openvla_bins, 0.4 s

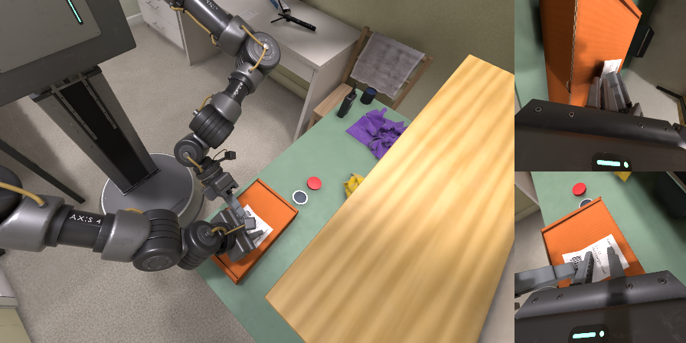R -7 152 636, 54 4 84, 53 76 -38, 26. L -50 109 651, 53 79 31, 51 -1 -86, 4. Base. Camera 720, 6 -51 -86

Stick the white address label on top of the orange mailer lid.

128 129 129 124 132 125 60 126 125 127 128 128 128 37 128 128 128
